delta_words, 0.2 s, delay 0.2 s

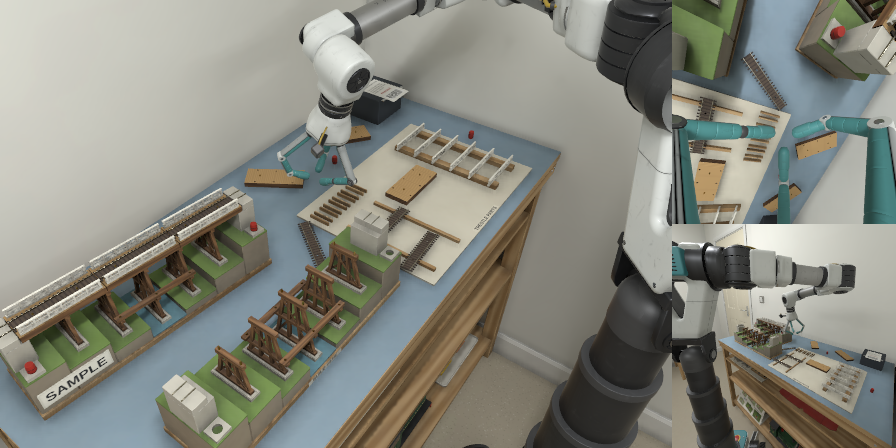R -44 695 923, -21 96 18, -68 -28 68, 25, tips 0 -19 167, 16 9 167, -17 9 168. Base. Camera 817, 0 66 75, 100 0 0

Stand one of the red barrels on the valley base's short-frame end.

R right 22 down 32 away 119 tipnear 1 cw 4 tipright 2 open 1i500500500m499500500 B500500500
